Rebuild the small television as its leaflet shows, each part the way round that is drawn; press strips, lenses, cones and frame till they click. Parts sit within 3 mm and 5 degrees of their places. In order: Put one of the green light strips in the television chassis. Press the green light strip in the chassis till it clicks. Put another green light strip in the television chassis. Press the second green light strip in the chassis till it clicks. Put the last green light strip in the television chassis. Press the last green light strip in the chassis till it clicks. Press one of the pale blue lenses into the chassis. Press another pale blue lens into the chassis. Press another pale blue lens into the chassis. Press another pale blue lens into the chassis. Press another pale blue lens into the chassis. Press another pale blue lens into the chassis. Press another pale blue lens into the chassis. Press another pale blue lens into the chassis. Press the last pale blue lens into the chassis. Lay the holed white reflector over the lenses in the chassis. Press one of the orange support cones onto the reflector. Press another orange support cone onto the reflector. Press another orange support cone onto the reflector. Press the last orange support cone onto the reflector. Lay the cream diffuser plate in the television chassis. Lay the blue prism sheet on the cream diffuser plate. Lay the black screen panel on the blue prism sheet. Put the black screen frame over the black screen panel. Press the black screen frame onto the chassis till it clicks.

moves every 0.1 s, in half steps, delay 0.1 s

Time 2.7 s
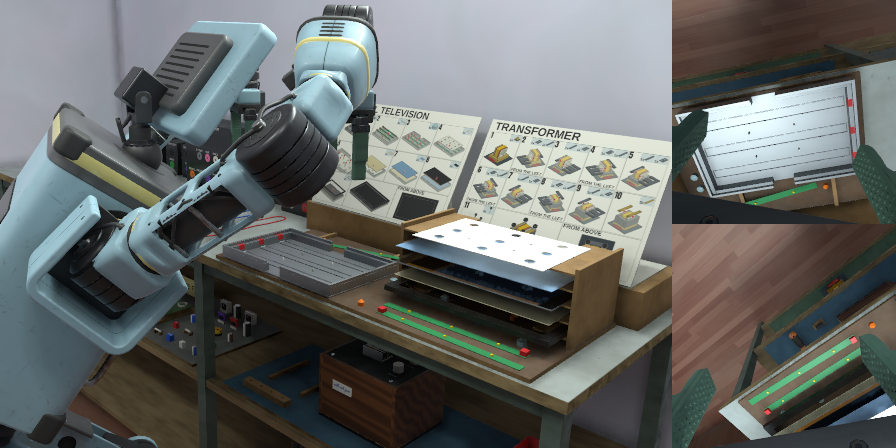C516 R504554527500600501463499593110e487536460 L452563619499600500464500593110e410545673

hold
R500494500 L500494500
R498480499e499484502 L498480499e497482498
R497464498e496468500 L498464499e495466497
R498452499501500498500e495456501 L498452499501500498500e494456494
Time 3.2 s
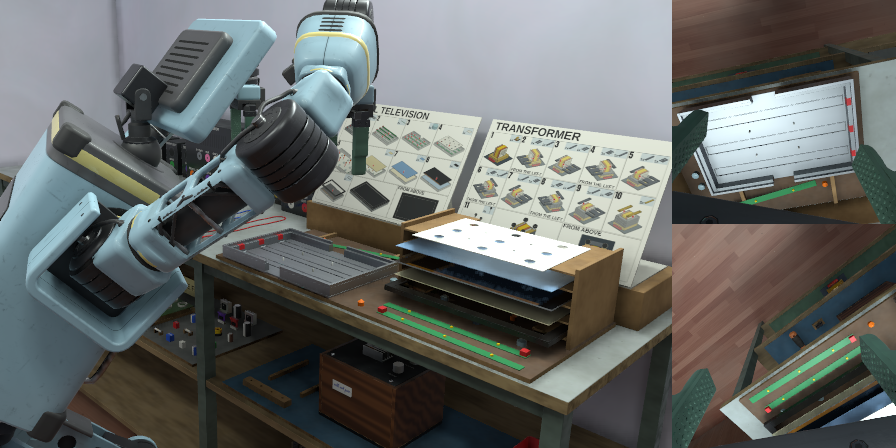C516 R504551527500600501463499593110e486534461 L452560619499600500464500593110e410544673

R500448500e493454505 L498450499e494454494
R500452500e493454505 L500452500e494454494
R500458500e492456502 L502456501e496458495
R500462500e495460501 L502460501e495460497
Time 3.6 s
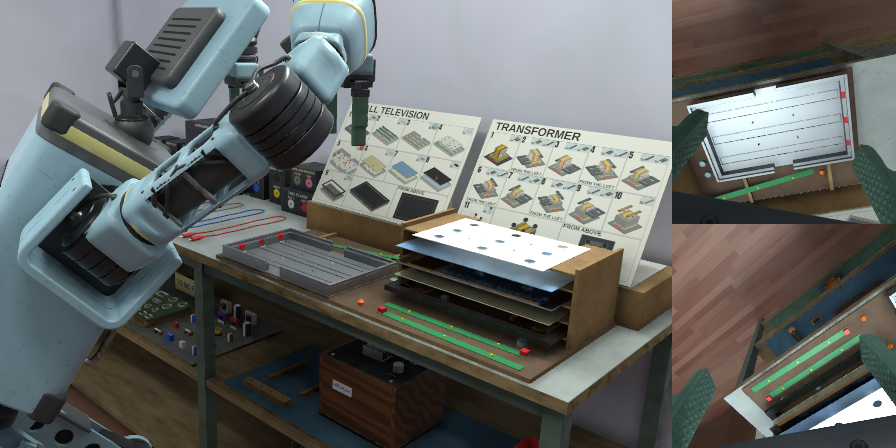C516 R504539526500600501463499593110e484522461 L452548619500600500464500593110e408531671

R502462501e496460502 L500464500e495460497
R502470501e497462501 L500470500e496464500
R502484501499500502500e498474499 L502484501499500502500e496476502
hold
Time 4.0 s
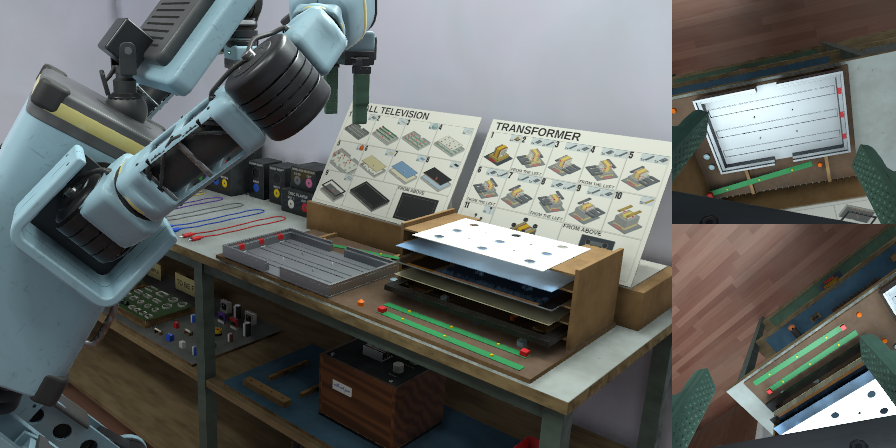C516 R504533527500600501463499593110e484514461 L452542619500600500464500593110e407524671

R502502501
hold
hold
L500498500
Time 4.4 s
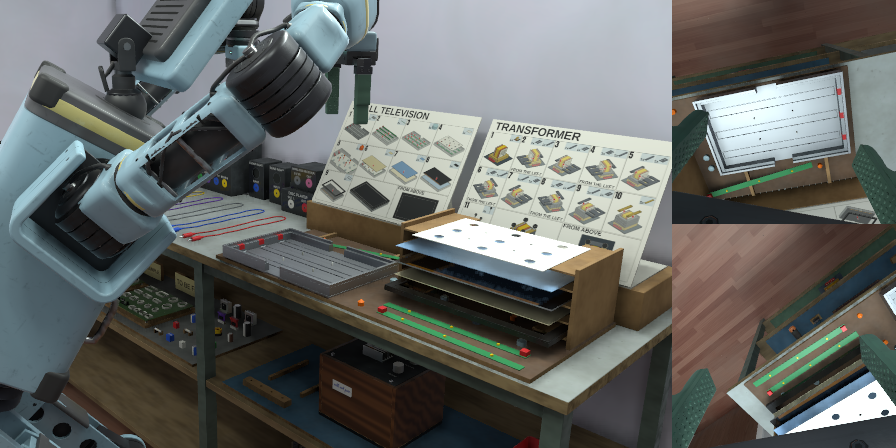C516 R504533527499600500463499593110e484515461 L452542619499600500464500593110e407524671

hold
R501500503502500501500
R499502506506502501500
R494504510510502503500
R491506516510502506500
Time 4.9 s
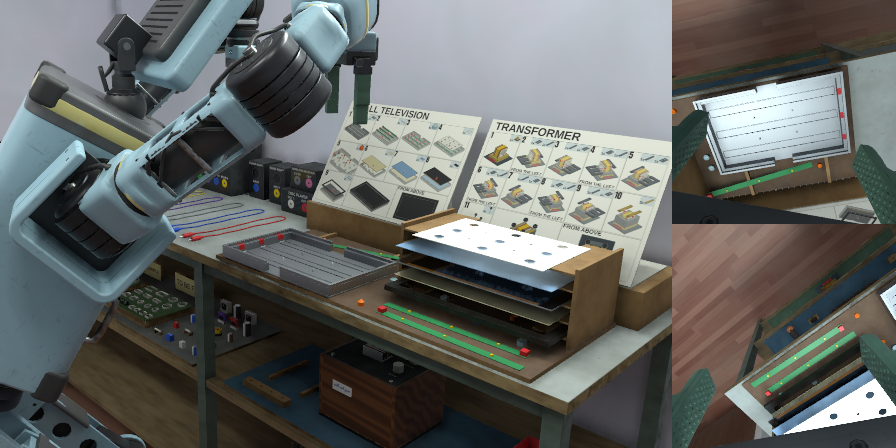C516 R504533528499600503464496593110e484515461 L452542619499600500464500593110e407524671

R491508520514504508500
R489508523517506510500
R484508528521508512500
R482506531521508515500
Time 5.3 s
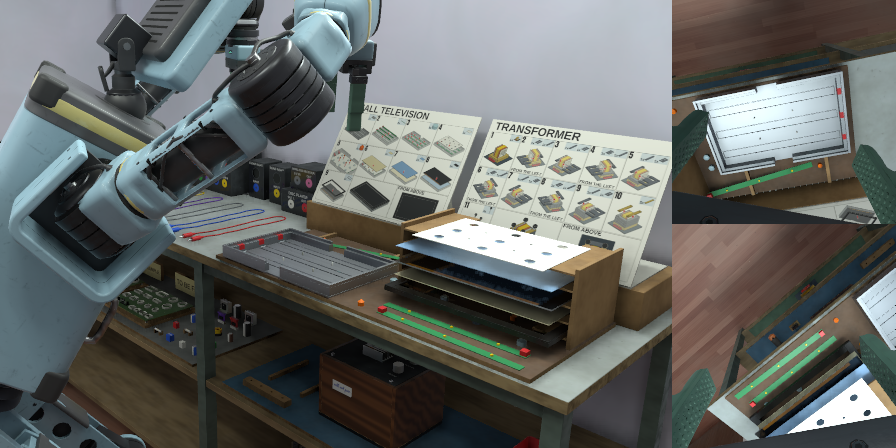C516 R502535531493599513467486593110e485517460 L452542619499600500464500593110e407524671

R478504534524508519500
R474500536527512521500
R473496538530514524500
R471488538532514528500
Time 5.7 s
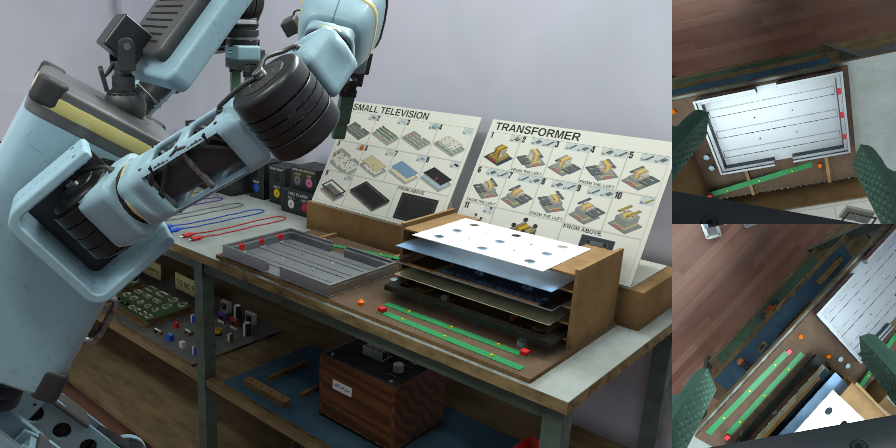C516 R496535540481592534480462590110e487523456 L452542619499600500464500593110e407524671

R469482537532516533500
R467476536532520537500
R468468535533520542500
R468458530533522547500
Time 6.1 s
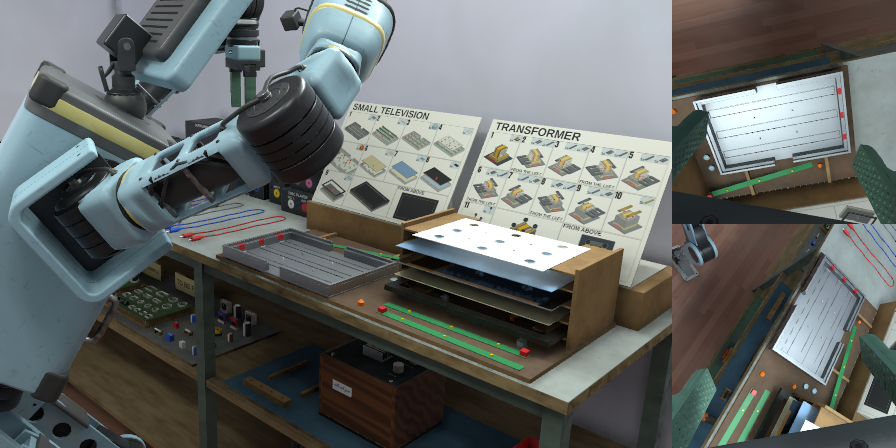C516 R489531548465574558504440580110e488529451 L452542619499600500464500593110e407524671

R474450524533522551500
R477444519532522556500
R485438514530524559500
R494432506529524566500e497540470
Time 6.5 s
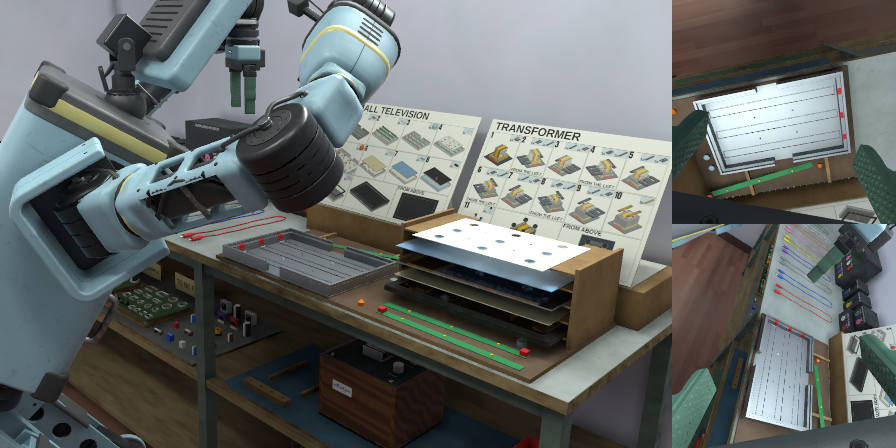C516 R484521552454545576538432563110e488535447 L452542619499600500464500593110e407524671

R504428498529522570500e495542469
R515428490527522573500e491542467
R524428482525522577500e491540472
R536432475525520580500
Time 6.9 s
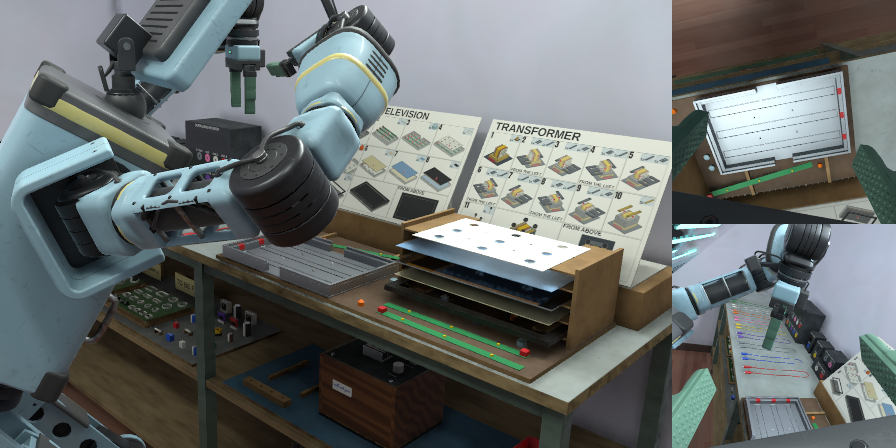C516 R485506552456505590578453540110e487543440 L452542619499600500464500593110e407524671

R547438467525518584500
R557448462524516586500
R566462458521516587500
R574476453523516588500
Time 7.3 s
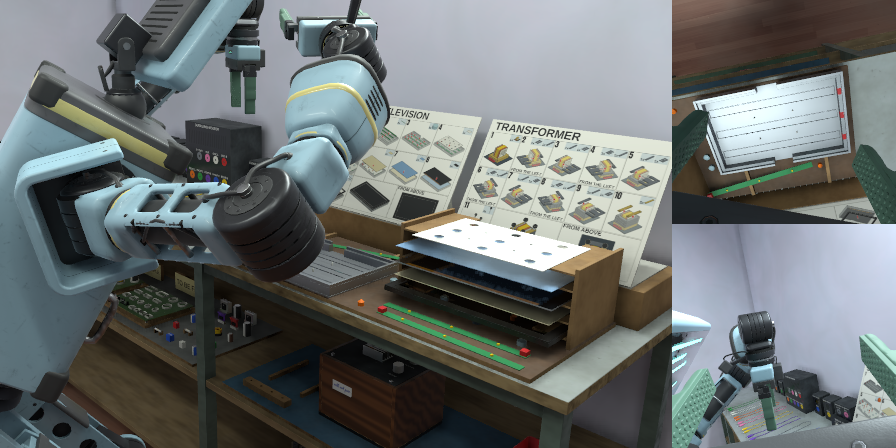C516 R497492544483464592597512522110e481552431 L452542619499600500464500593110e407524671

R579490449523514588500
R581508448522514589500
R579524444522514589500
R577540443522516589500e467520469
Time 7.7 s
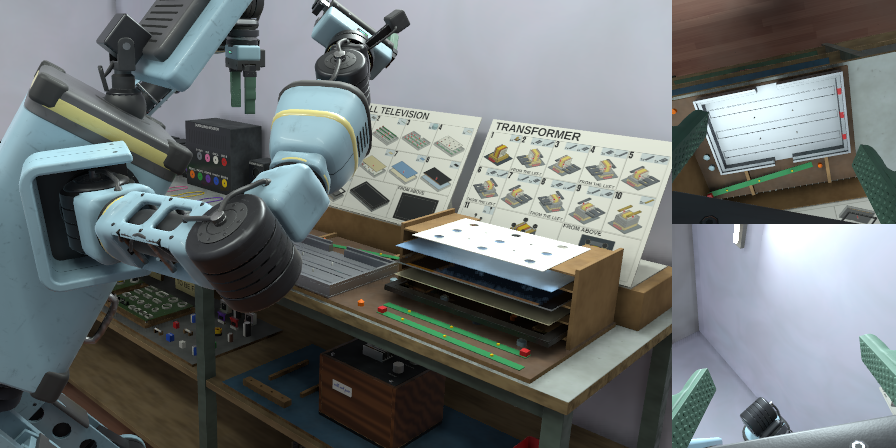C516 R514491533523452585571568519110e475558424 L452542619499600500464500593110e407524671

R573556443523516588500
R564570442522518585500
R554588443521520584500
R541598441520524581500
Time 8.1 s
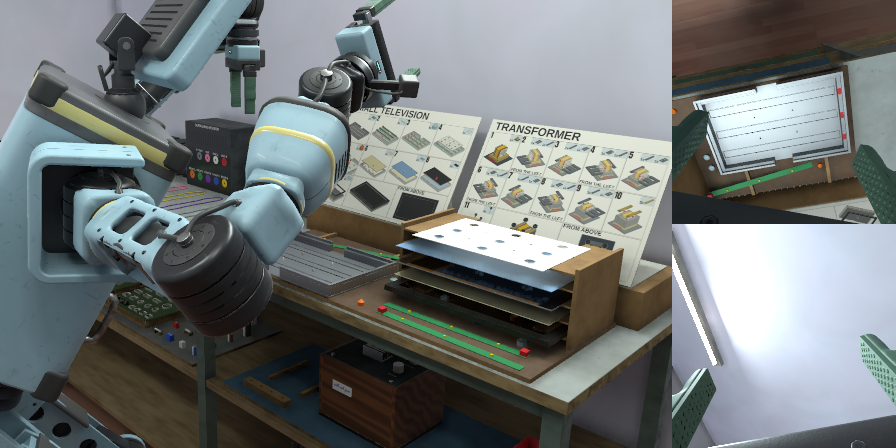C516 R529505521561467572518594527110e467560418 L452542619499600500464500593110e407524671

R528606440518526580500
R515612442516528576500
R503616439512532574500
R490618434512536572500
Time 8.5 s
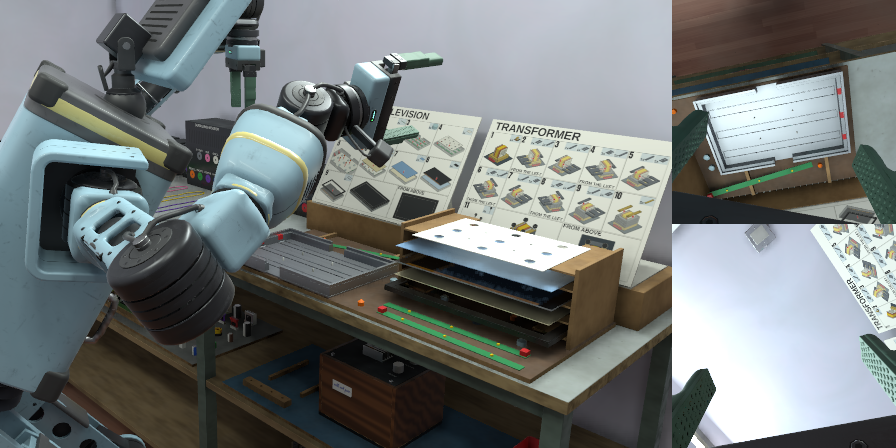C516 R534529508584503555470586541110e458559413 L452542619499600500464500593110e407524671

R478618427512540572500
R470616416512544572500e458486485
R462606406513548570500e454476484 Le498498499
R457588403515552566500e451470485
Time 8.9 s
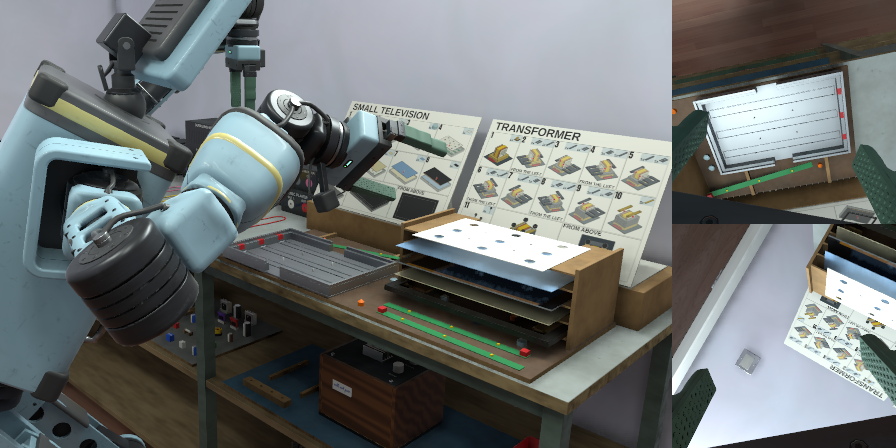C516 R529551493585540534448562558110e452557410 L452542619499600500464500593110e407524671

R454570408518552561500e455470490
R454548415517548554500e457472491
R451536425516546549500e459468495
R450526434516544544500e460466497
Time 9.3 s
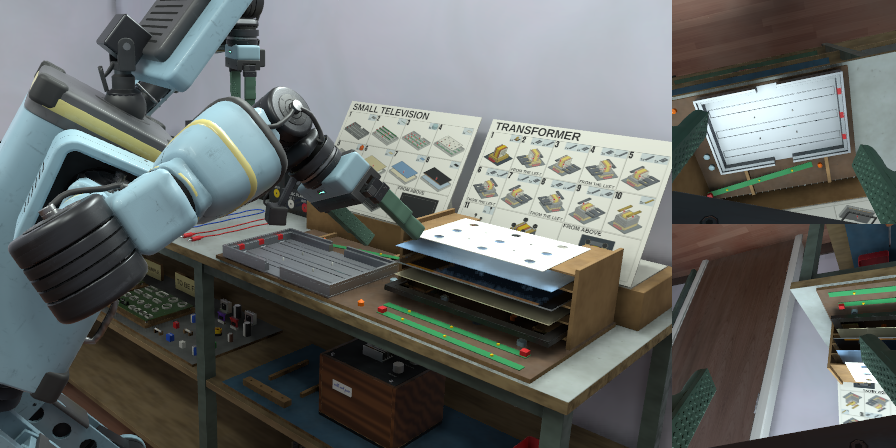C516 R518568471564576509456527586110e438548407 L452542619499600500464500593110e407524671

R449516445516542540500e463470499
R448508454515538534500e465474500
R449504461512536530500e468474502
R452498467511534529500e472470504
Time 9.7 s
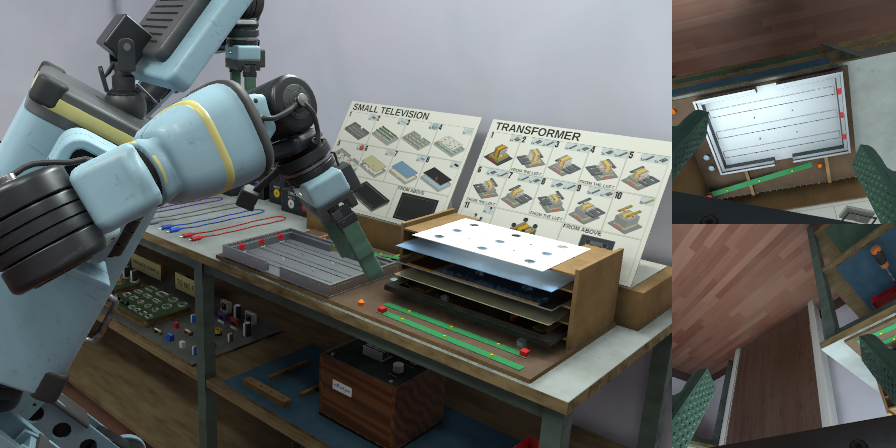C516 R507571460542591502480507598110e430542407 L452542619499600500464500593110e407524671

R455494474510530527500e475470506
R458492480509528524500e478474506
R461492484508524521500e483480506
R466490487506520517500e483480506
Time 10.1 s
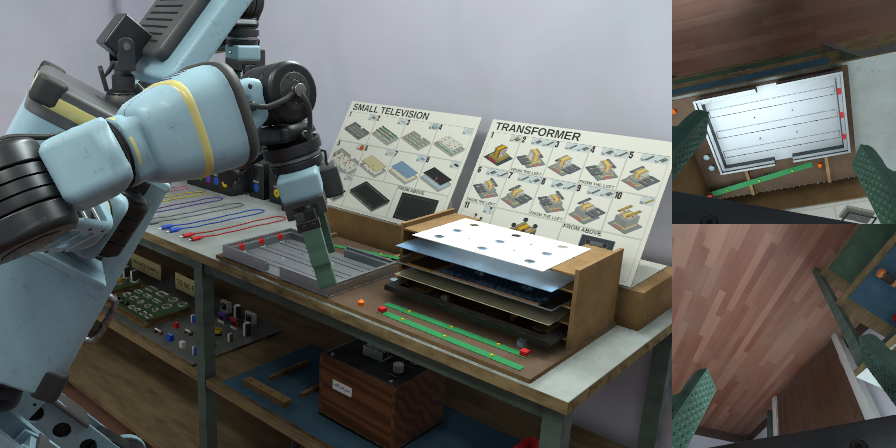C516 R498570455526597501500499600110e426538407 L452542619499600500464500593110e407524671

R471490490505518515500e484480507
R476490493504516514500
R480492495503512511500
R483494497502508508500
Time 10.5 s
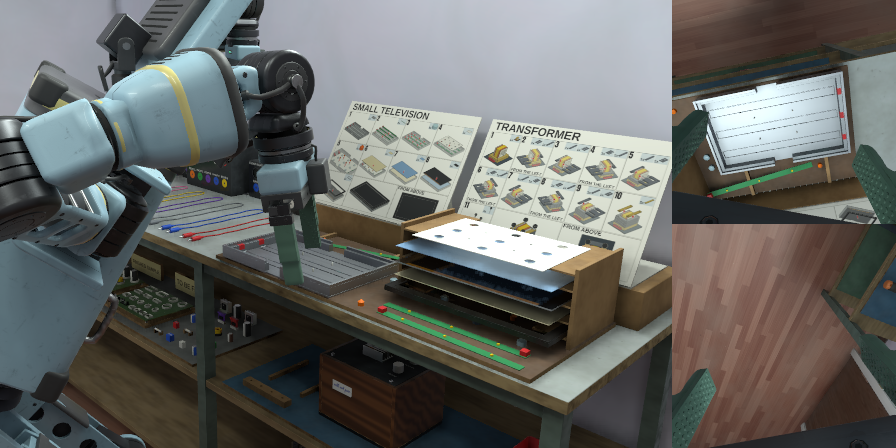C516 R491567453515599502515496599110e422534409 L452542619499600500464500593110e407524671

R489496498501506505500
R496498500501504503500
hold
hold
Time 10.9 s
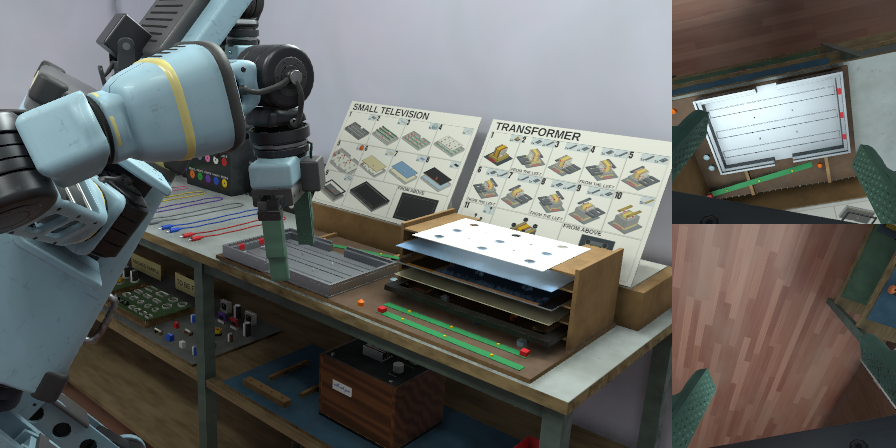C516 R489566452510599503520495598110e421532409 L452542619499600500464500593110e407524671

hold
L500502500498502499500
L501502498495510497500
L499504497492520493500
L498506496490530489500
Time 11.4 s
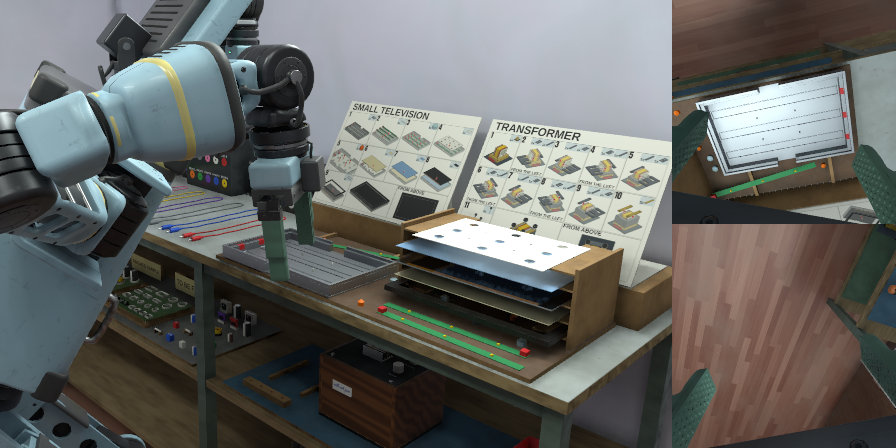C516 R489566452510599503520495598110e421532409 L452542619501600497469503595110e406525672

L499508495487540486500e480520518
L500508493485546482500e474522522
L498504492485550478500e473526523
L496504491487552474500
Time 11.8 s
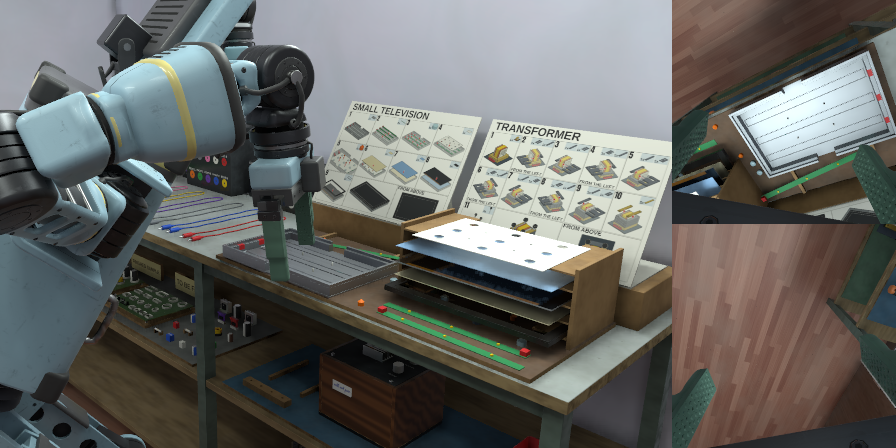C516 R489566452510599503520495598110e421533409 L452544617510598486501514599110e402530677

L496504491489552471500e468530523
L495502493492550470500e465526521
L495498493494546471500e468524519
L495498493495540474500e473522514
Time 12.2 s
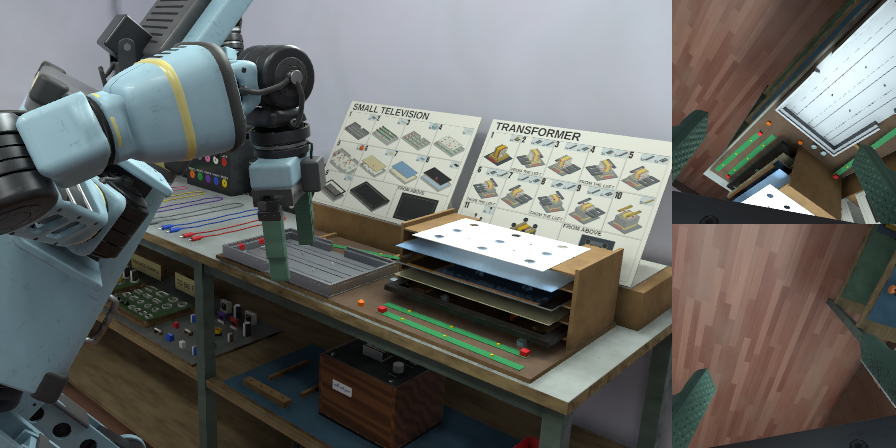C516 R489566452510599503520495598110e421533409 L451544616522594473537517591110e396535680

L496498495497532477500e475516511
L498498496499524481500
L498498499500514488500
L498500499500506496500
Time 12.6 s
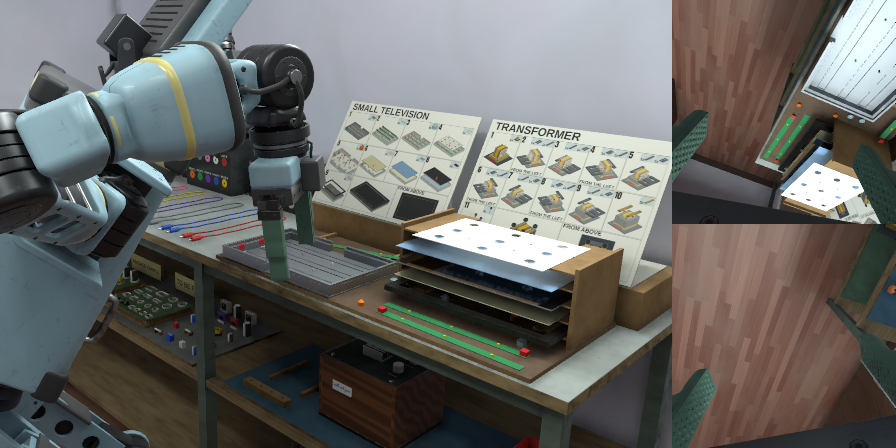C516 R489566452510599503520495598110e421532409 L450544615531588464562510578110e391539683

hold
hold
hold
B502502505
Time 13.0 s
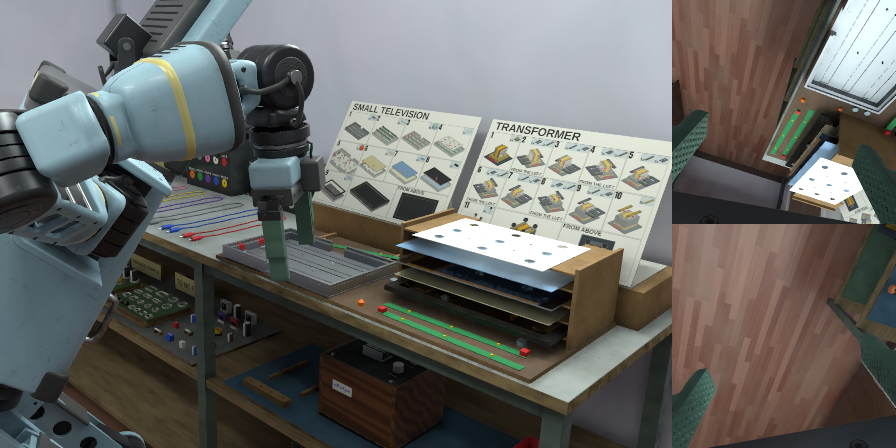C516 R489566452510599503520495598110e421532409 L450544614531588464563509577110e391539683

B506507518
B510514534
B515520548
R500498504 B518524559
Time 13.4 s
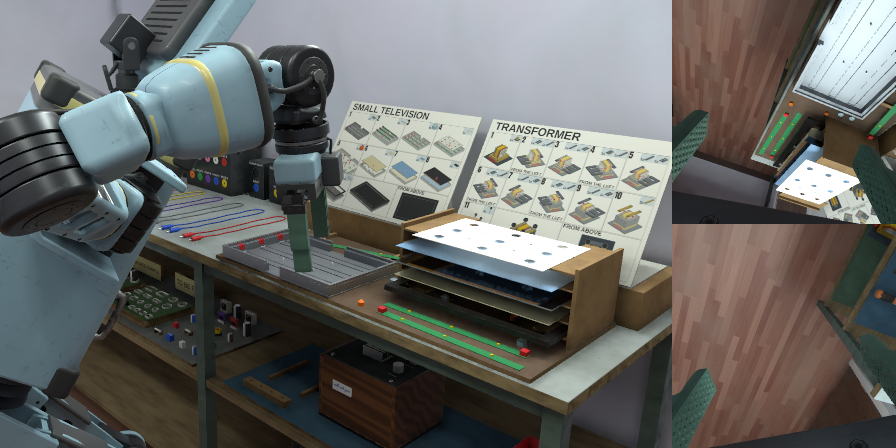C516 R498567468510599504511495599110e435533420 L445544627534588467556509582110e379539690

B520527567
B521529571
B521529569
B519527564
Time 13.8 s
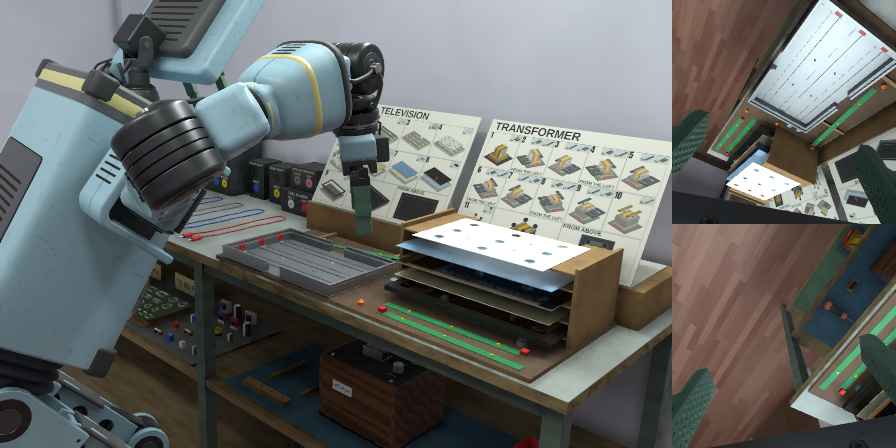C516 R512566504509599505493495600110e455532440 L431544650540588473540509591110e359539699

B516523556
B513517544
B509511530
L502500497 B504505514
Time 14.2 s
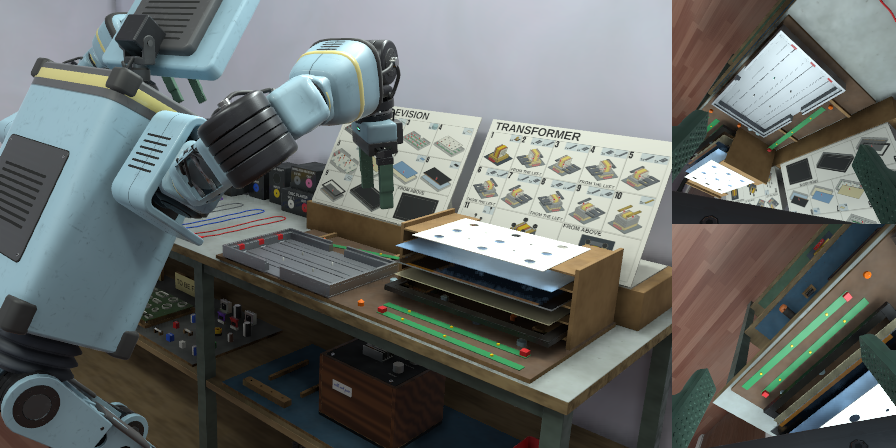C516 R518566536508599506477496597110e474532467 L416544668543588480525510596110e335539705

hold
hold
hold
hold
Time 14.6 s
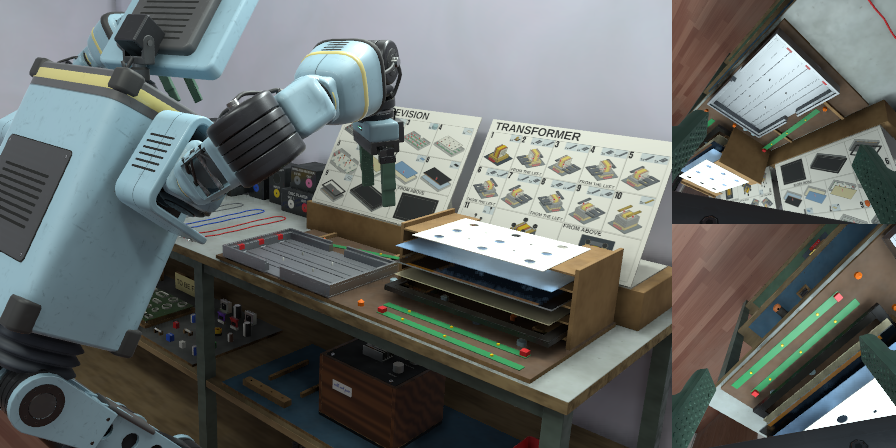C516 R519566538508599507476495597110e476532471 L414544668544588480524509597110e331539705

hold
hold
hold
R511520502499478502460
R522538506497458501460
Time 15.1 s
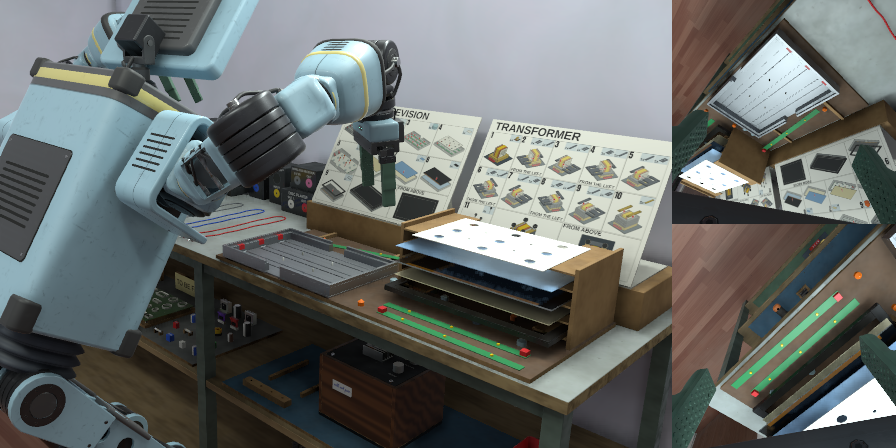C516 R519566538508599507476495597110e476532471 L414544669544588480524510597110e331539705

R528550507497446501460
R528552507497442501460
R528552507497442501460
R528552507497442501468
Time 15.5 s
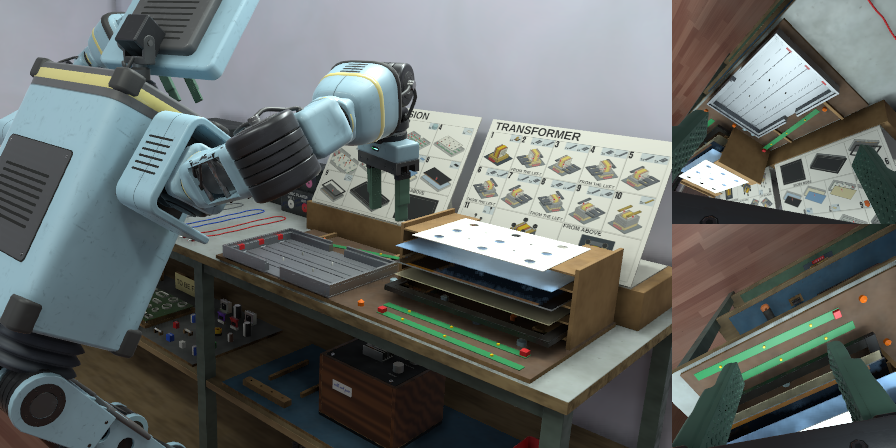C516 R524576540504600508442496582057e482539471 L414544669544588480524510597110e331539705

R528552507497440501500
R529552505496440500500
R529552505496442500500
R529552505496442500500
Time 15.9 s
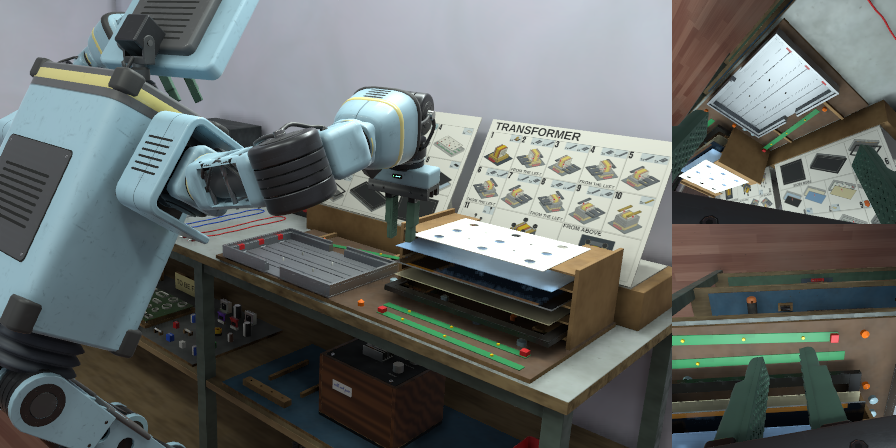C516 R530588541500600507413496549025e488544474 L414544669544588480524510597110e331539705

R531552506497442498500
R531552506497442498500
R529552505497440498500
R529552505497440498500
